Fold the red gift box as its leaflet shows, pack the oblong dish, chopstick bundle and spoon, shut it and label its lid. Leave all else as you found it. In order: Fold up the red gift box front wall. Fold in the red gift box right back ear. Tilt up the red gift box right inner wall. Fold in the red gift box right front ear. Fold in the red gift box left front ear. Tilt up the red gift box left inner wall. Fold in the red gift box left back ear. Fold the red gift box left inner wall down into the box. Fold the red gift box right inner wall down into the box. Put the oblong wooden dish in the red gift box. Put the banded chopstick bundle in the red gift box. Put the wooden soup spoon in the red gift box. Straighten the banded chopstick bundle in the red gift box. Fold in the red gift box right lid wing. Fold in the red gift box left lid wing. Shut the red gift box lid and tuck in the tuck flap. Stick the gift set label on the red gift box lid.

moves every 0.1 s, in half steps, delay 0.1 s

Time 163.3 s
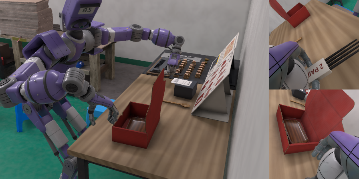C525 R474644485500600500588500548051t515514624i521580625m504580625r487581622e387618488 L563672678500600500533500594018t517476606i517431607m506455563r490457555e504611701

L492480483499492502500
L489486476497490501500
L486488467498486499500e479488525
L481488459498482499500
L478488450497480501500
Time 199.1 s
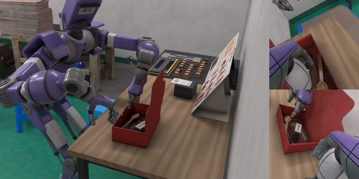C525 R474644485500600500588500548051t515514624i521580625m504580625r487581622e387619488 L503656551493597524526479594049t515497625i515409625m506457574r490460566e519613634

L493542503503512499500e497514493
L494554501500510500500
L494558501500508500500
L494540501
L497514501
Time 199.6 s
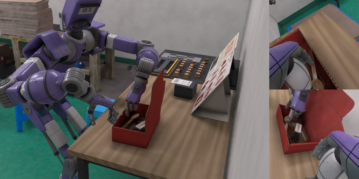C525 R474644485500600500588500548051t515514624i521580625m504580625r487581622e387618488 L502669552497596528539476589049t515497625i515409625m506457574r490460566e518618633

hold
hold
L493506503
L486514503
L489520502
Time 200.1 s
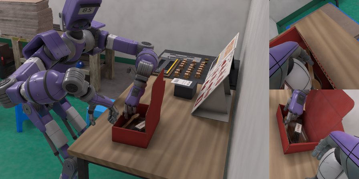C525 R474644485500600500588500548051t515514624i521580625m504580625r487581622e387618488 L501671553497596528540476589049t515497625i515409625m506457574r490460566e518619633

L494520501
L500514500
L503506499
L507502497
L509500497
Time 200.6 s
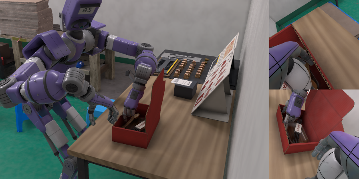C525 R474644485500600500588500548051t515514624i521580625m504580625r487581622e387618488 L500675553497596528540476589049t515497625i515409625m506457574r490460566e518622633

L510500495
L509498497
L503494499
L497488501
L497476501
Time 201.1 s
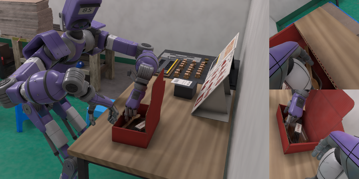C525 R474644485500600500588500548051t515514624i521580625m504580625r487581622e387618488 L502674552497596528540476589049t515497625i515409625m506457574r490460566e518621632

L502464501
L502452501e504470501
L503448499e504466501
L502464501
hold
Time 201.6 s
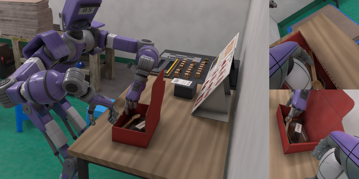C525 R474644485500600500588500548051t515514624i521580625m504580625r487581622e387618488 L502663552497596527539476589049t515497625i515409625m506457574r490460566e519616633

hold
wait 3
L501502498
hold
hold
hold
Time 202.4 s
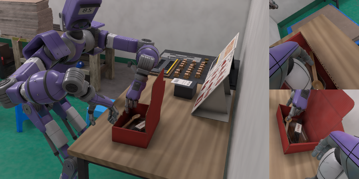C525 R474644485500600500588500548051t515514624i521580625m504580625r487581622e387619488 L502663552497596528540476589049t515497625i515409625m506457574r490460566e519615632

L489524491
L480546482
L482552484
L488542490
L494534494
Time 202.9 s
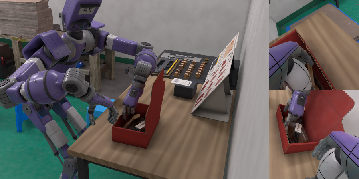C525 R474644485500600500588500548051t515514624i521580625m504580625r487581622e387619488 L499671549497596528540475588049t515497625i515409625m506457574r490460566e517619630

L496524495
L498514492
L499506487
L500502486
L500502488
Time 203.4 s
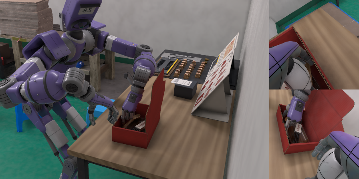C525 R474644485500600500588500548051t515514624i521580625m504580625r487581622e387619488 L498676547497596528540476589049t515497625i515409625m506457574r490460566e516622628

L502500489
L505500489
L505500492
L504498493
L499494497
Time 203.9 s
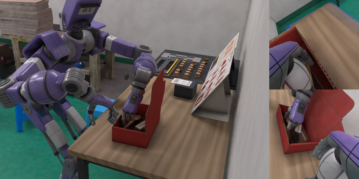C525 R474644485500600500588500548051t515514624i521580625m504580625r487581622e387619488 L499676544497596528540476589049t515497625i515409625m506457574r490460566e515622625

L497486501
L499470504e506478506
L503454507
L506442506
L507438507
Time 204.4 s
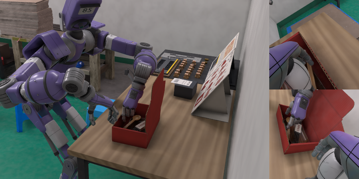C525 R474644485500600500588500548051t515514624i521580625m504580625r487581622e387619488 L499668545497596528539476589049t515497625i515409625m506457574r490460566e516618625

L504460505
L502486501
hold
hold
L500470500i500502497
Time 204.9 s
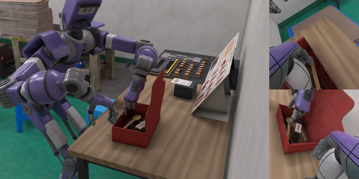C525 R474644485500600500588500548051t515514624i521580625m504580625r487581622e387619488 L500661545497596528539476589049t515497625i515409625m506457574r490460566e517614626

L500440500t500497496i500505494
L503436499497496501500t500496495i500504493e503464507
L507448500494492501500t500496494i500501497
L513458502491486503500t500495501i500504501m500500499
L518464502486480503500t500500498i500500499m501500500
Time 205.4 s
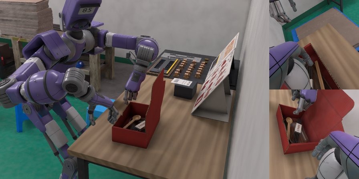C525 R474644485500600500588500548051t515514624i521580625m504580625r487581622e387618488 L501649545496597526537478590042t515492620i515415619m506457574r490460566e517608627

L521468501483476504500t498500498i500499499m500500501
L521470501482474505500t498501497m500500501
L519472503482472505500t500501499i500499500
L521472504481468504500
L517472504482468502500
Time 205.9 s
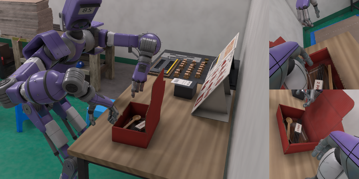C525 R474644485500600500588500548051t515514624i521580625m504580625r487581622e387618488 L506640545488599507513494599041t514492618i515414618m506457575r490460566e520607636

L514472504484468502500t500498496i500503496e505486537
L509468504487470501500t500495492i500505492
L506464506490470501500t500496494i500503496
L503460507491468499500t500494499i500505499m500500498r500500499
L501456506492466497500t500499498i500501498m500500499r500500501
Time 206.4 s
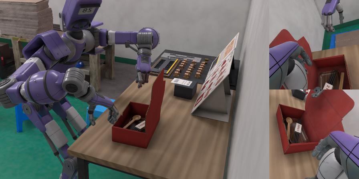C525 R474644485500600500588500548051t515514624i521580625m504580625r487581622e387619488 L509631546487599491484507599034t515487611i515419613m506457575r490460566e521604646

L501456506494464498500t500497500i500504499m500500499r500499500
L501456506494464498500t501494499i501506498m500500497r500500497
L500458507495466497500t500502499i500498499m500500501r501500500
L500458507497466498500r500500501e493456500
L499462504497468498500r500500502
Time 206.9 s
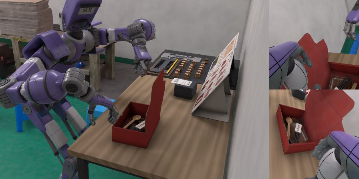C525 R474644485500600500588500548051t515514624i521580625m504580625r487581622e387619488 L510619547494598482454513588029t515484610i516423610m506457573r490460565e520596648

L501468503497474498500
L501480503498484499500
L501492503498494499500
hold
hold
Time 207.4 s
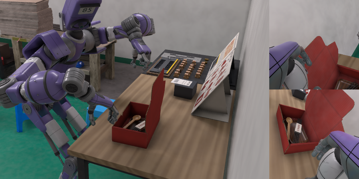C525 R474644485500600500588500548051t515514624i521580625m504580625r487581622e387618488 L510614548498598479440516579034t515487609i515420610m506457574r490460566e519589648

B500499501
B497495505
B493488512
L497498498 B489479521
B486473527
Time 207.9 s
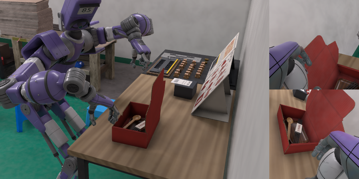C525 R475644485500600500586500550051t515514624i521580625m504580625r487581622e387618486 L509614549499598479438516577034t515487609i515420610m506457574r490460566e516589648

B485470530
B485471529
B487475525
B491483518
B496491509
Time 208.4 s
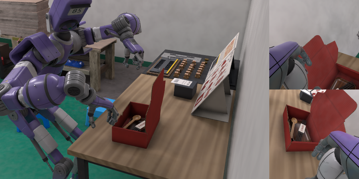C525 R474644482500600500581500558051t515514624i521580625m504580625r487581622e388618475 L502614548501598479432516571034t515487609i515420610m506457574r490460566e500589649

hold
hold
hold
L498500499
hold
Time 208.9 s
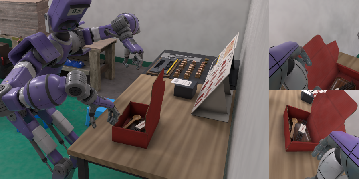C525 R475644482500600500580500560051t515514624i521580625m504580625r487581622e388618473 L502614549501598479430516570034t515487609i515420610m506457574r490460566e498589649

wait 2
Li500500501
Lt501502505i500496507m500500507r500501502
Lt502510512i501487513m499492527r500503517
Lt501518513i503480512m498466545r498483545
Lt499521507i504485506m499445539r497450551
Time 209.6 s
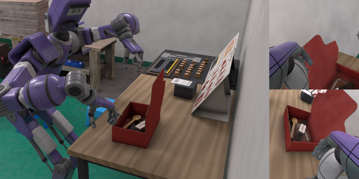C525 R475644482500600500580500560051t515514624i521580625m504580625r487581622e388618473 L502614548501598479430516570048t517494619i516408622m505453595r490463579e498589648

Lt501514502i503492501m499453520r498435533
Lt500506500i503496499m499474503r500459510
Lt499502500m500487500r500482498
Lr500491498
Lm500496500
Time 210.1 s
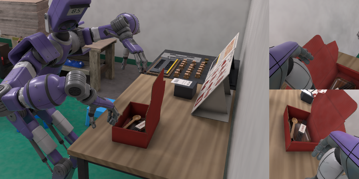C525 R475644482500600500580500560051t515514624i521580625m504580625r487581622e388618473 L502614548501598479430516570096t516512623i521395624m504396625r488399622e498589648

R503500499502502501500 L500496500500496500500t500496501i500509501m500505500r500504500
R516500498511508502500 L502486501498488499500t500491501i500514501m500511500r500512500
R527498496518516505500 L503478499497480498500t500486501i500515501m500512500r500511500
R532498495522520507500 L505482496496480499500t500487500i500513500m500512500r500511500
R534498496524522506500 L507488490497484501500t500489500i500513500m500512500r500511500
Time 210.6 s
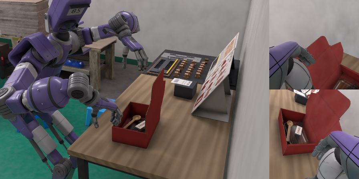C525 R478644481498600507584497554051t515514624i521580625m504580625r487581622e392621473 L502611548504597478425517564081t515502625i521408625m504404625r488405622e497587647

R537500495526524507500 L510492485497486501500t500488500i500512500m500512500r500511500
R538500493528524509500 L513492480497488501500t500488500i500511500m500512500r500512500
R538500493528524509500 L515494477497488501500t500489500i500505500m500511500r500511500
R539498495527524506500 L517492473497488501500t500492500i500503500m500505500r500505500
R540498493528524504500 L520494470497490501500t500498500m500504500r500504500
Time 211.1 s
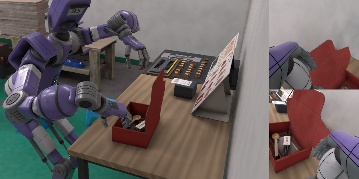C525 R488643481495594535595493532051t515514624i521580625m504580625r487581622e402626475 L506608543506597476417518552042t515482625i521426625m504425625r488425622e497585641

R541500491528524504500 L521496468497492501500t500501500m500501500
R541500491528522504500 L523496465497492501500t500495499i500504499m500503499
R541500491527520503500 L524496463497492501500t499500500i501500500m500501500
R545498489529522502500 L525496461497492501500t500495499i500502500m500502500e492490461
R546496487531522501500 L524496463499492502500t500501500i500498500m500499500
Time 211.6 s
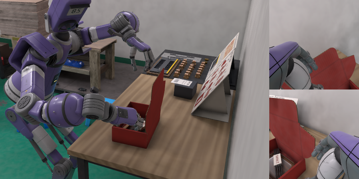C525 R500642479502581559599491509051t515514624i521580625m504580625r487581622e412629477 L512607534507596474412518545036t515479624i521429625m504428625r488427622e496584632

R548494486530522498500 L524496463497492501500i500499500m500499500
R550494485530522498500 L525498461497494501500
R551494488532520499500 L525498461497494501500
R551494488530520498500 L524498463497494501500
R549496487530520498500 L523498465497494501500
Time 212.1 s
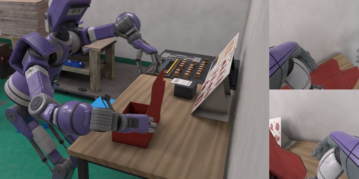C525 R514640477515560578599491487051t515514624i521580625m504580625r487581622e422630481 L518606524507596473410517539037t515479624i521428625m504427625r488427622e493583621

R546496487527518499500 L522498466497494501500
R543494490525516497500 L521498468498494499500
R534496491520514499500 L520496470498494499500e481488466
R519498496512508500500 L517496473497494501500e481484471
L514496478e483486475
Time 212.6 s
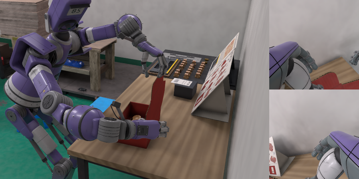C525 R525638474528541587596495472051t515514624i521580625m504580625r487581622e432629486 L524606515508596472407517534037t515479624i521428625m504427625r488427622e489583611

R500500500 L508498488498498499500
hold
hold
hold
hold
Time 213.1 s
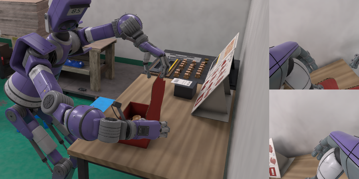C525 R525638474528541587596495471051t515514624i521580625m504580625r487581622e433629486 L526605513508595471407518532037t515479624i521428625m504427625r488427622e487581608

L498524492504500505500i500499500r500502500
L497548486507498512500t500494500i500502500m500502500r500505500
L497560486507500512500t500498500i500501500r500503500
L498558492506500509500t500496500i500504500m500505500r500504500
L499556497507500507500t500497500i500504500m500505500
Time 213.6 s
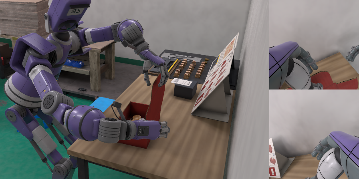C525 R525638474528541587596495471051t515514624i521580625m504580625r487581622e432629486 L525615511502597476406510533032t515476624i521429625m504429625r488431622e486585604

L500546500506500506500i500504500m500504500
L500530500t500497500i500501500m500501500
Lt501485496i499508498m500504498
Lt500498500i500501500m500501500
Lt500493498i500504499m500503499r500505500
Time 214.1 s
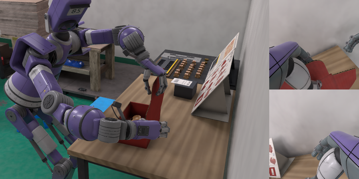C525 R525638474528541587596495471051t515514624i521580625m504580625r487581622e432629486 L524623511498598479406505533014t516465622i521437624m504435624r488434622e487590603

Lt499505502i500498501m500500501r500503500
Lt499501502i500502501m500503501r500506500
Lt500501502m500503501r500506500
Lt500496500i500504500m500505500r500506500
Lt500494500i500505500m500505500r500506500
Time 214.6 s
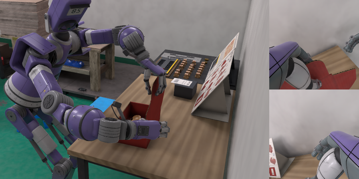C525 R525638474528541587596495471051t515514624i521580625m504580625r487581622e432629486 L524623511498598479406505533014t515467625i521438625m504439625r488441622e487590603

Lt500495500i500505500m500505500r500506500
Lt500495500i500505500m500505500r500505499
Lt500495500i500505500m500505500
Lt500499500i500505500m500505500
Lt500496499m500501500
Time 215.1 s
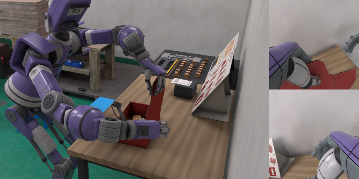C525 R525638474528541587596495471051t515514624i521580625m504580625r487581622e432629486 L524623511498598479406506533001t515461625i521445626m504446626r487447622e487590603

Lt501483494i499507497m500503498r500502499
Lt503471487i499512494m500506496r501503499
Lt504466483i499516492m500509495r501505498
R501500503 Lt504468484i499517492
R507500514 Li498518492m501510495
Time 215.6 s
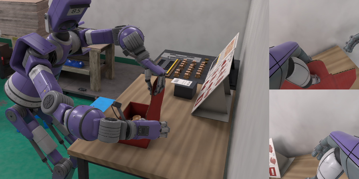C525 R525638474528541587596495471051t515514624i521580625m504580625r487581622e432629486 L524623511498598479406505533000t515459624i521446625m504447625r488447622e487590603

R513502528
R517504537
R515504536501502498500 L499500502
R510502521 L496504502
R499500509e492504495 L493508503
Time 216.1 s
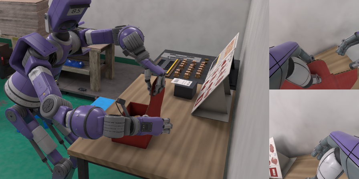C525 R528639481529541587596495471051t515514624i521580625m504580625r487581622e431633487 L524623511498598479406505533000t518460625i528448625m504448625r488448622e487590603

R477500514e462514485 L494508501t501467483i491517491m500508496
R454502523i500499500m500499500r500499500
R448500536
R456496545t500501501i500498500m500498500r500498500
R469492559501498503500t500504500i500497500m500499500
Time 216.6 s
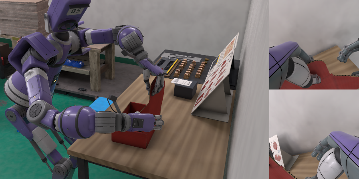C525 R521639486529541586595495470049t515516624i521580625m504580625r487580622e419639483 L523623511499598478406506533000t517459625i525447625m504448625r488448622e487590604

R480488563501498506500t501501501m500498500r500497500
R493488558503498507500t502501500i500498500r500497500
R502492552505500508500t503506500i500495500m500497500r500495500 Li495519490m501509495r501505498
R505494539505500508500t504516497i500490498m500494499
R508496529503500507500t504518496i500489498m500493499r500495500
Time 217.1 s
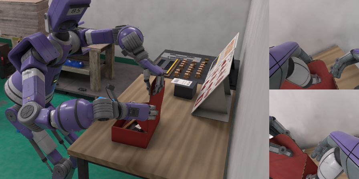C525 R517636502526541587596500471036t513523624i521574625m504576625r487575622e411640481 L523623511499598478406506533000t516459625i522447625m503447625r488448622e488590604

R510498518t504523493i500486497m500491498r500494500 Lt502468483i498518491r501506497
R512502515501500503500t503515495i500489498m500494499
R510502514501500506500t502514495i500487497m500494499
R510502511t502509497m500496499
R508502510501500503500t502508497i499489497m500496499
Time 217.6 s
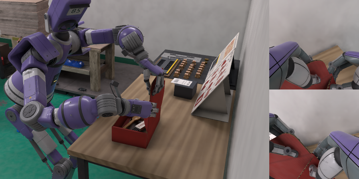C525 R519636506525541588595504471010t515541619i521565624m504567624r487569622e413640482 L523623511498598479406506533000t516459624i523447625m503448625r488448622e488590604

R509502508502500504500t502513495i499485495m500492498r500495500
R507502507t502513495m500492499r500493500
R506502506501498503500t502513495i500487496
R506502506501498503500t502513495i500487497m500494499r500496500
R507502507501498503500t502514494r501495498
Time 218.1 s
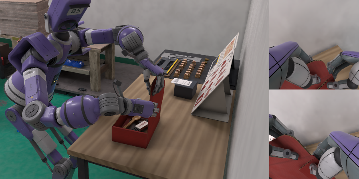C525 R520636507524541588595507470001t515544619i520559623m504561623r487563622e415639482 L523623511499598479406506533000t516459624i523447625m503448625r488448621e488590604

R506502509501498503500t502516493i500487496m500494498r501494498
R508502510501498503500t502517492i500487495m501493498
R509500508501500503500t502518492r500496499
R509500508501500503500 L496508495
Lt502468484i497519490
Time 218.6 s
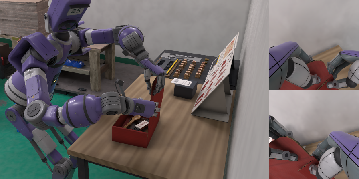C525 R522636507524541588595510470000t515543620i521557623m505559623r487561622e417639482 L524623512499598479406506533000t516459624i523447625m503447625r488448622e488590604

hold
hold
Li500517492m502510495
hold
hold
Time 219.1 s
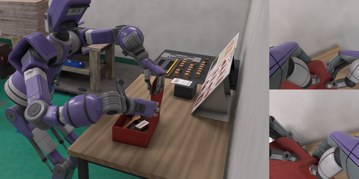C525 R522636507523541588595510470000t515543621i521557623m505559624r487561622e417638482 L524623512499598479406506533000t514459624i522447625m505447625r488448622e488590604

Li496520490m500509496
hold
Rt503516494i499490497m500496499 Lt502475489i496516492m500506497r500504498
Rt502510496i499493498m500497499 Lt501491497i499505498m500502499r500501499
Rt501506499i499496499m500498500r501497499 Lt501501500i503500500m500500499r500499500
Rt501502500i499498499m500499500r501498499 Lt502502500i505499500m500499499
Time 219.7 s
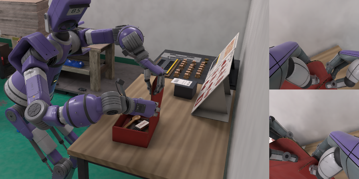C525 R522635507523541588595510470001t515542621i521557624m505560624r487561622e417638482 L524623511499598479406506533000t513459624i520446625m505446626r487447622e488590604

Rt501499501i499500500m500501500r500499499 Lt501502500i502499500m500499500r500498500
Rt500498501i500501501 Lt501502500i501498500m501498500r500497500
Rt500497501i501502501 Lt501506500i501495500m501494500r500493500
Rt501497501m500501501r500501500 Lt500508500i500491500m500491500r500491500
Ri500502500 Li498492500m499494500
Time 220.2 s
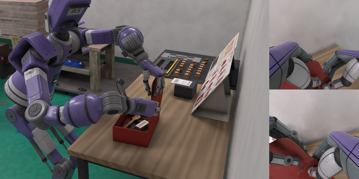C525 R522636508523540589595510471008t514537624i521559625m505561624r487562621e417639483 L523624511498598479406506533009t515465624i524441625m506441625r488441622e488590604

Rt501499500m500501500 Li498497500m498498500r500497500
R498500499 L501500503t500502500i498500500m499498500r500498500
R493500496 L505494508t500507500i499495500m499493500r500493500
R484500487t500499500m500501500r500501500 L510490514t500509500i499492500m500491500r500491500
R475500469t500499500i500501500m500502500r500502500e477490488 L511488519
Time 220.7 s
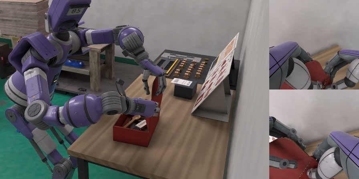C525 R521636507523540589595510471013t514533624i521561625m504563625r487564622e417639482 L524624512498598479406506533026t515474624i521433625m504432625r488432622e488590604

R471500453t500501500m500501500r500501500e475486486 L510490525
R476498456497500501500t500499500i500501500m500501500r500501500 L513494539e517488540
R488494471494500501500t500495500i500504500m500504500r500504500 L517498554499500502500
R498484482487498501500t500489500i500510500m500510500r500509500 L524500573496500502500
R500478486478498500500t501490500m500507500r500507500 L528500590493500503500
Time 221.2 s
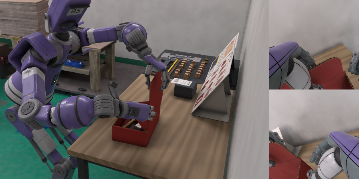C525 R516635498523542588595510470018t514531624i521563625m504565625r487566622e412636480 L527622520498598478406506533036t515479624i521428625m504428625r488427622e492588613

R500470488472500499500 L530502601493500503500
R501464491468500498500 L532500604492500505500e519510610
R504460493464500500500 L532500602492502505500
R506456494462498499500 L532502602490502505500t500503500i500498500m500498500r500497500
R506458499464498500500 L527502584490500505500t500508500i500492500m500492500r500492500
